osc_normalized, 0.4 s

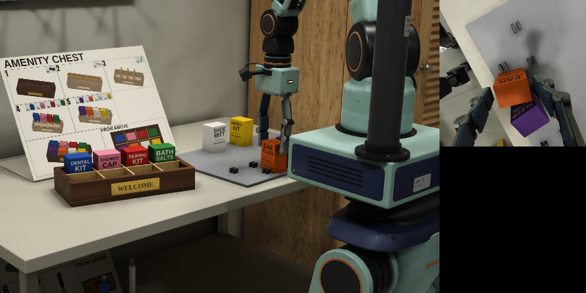R 408 -132 941, 0 0 -100, 99 -13 0, 70. Base. Camera -745 1118 1389, 71 -66 -26, -68 -74 2

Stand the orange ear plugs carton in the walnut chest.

[0.000, 0.001, -0.003, 0.000, 0.000, 0.000, 0.32, 0.000, 0.000, 0.000]
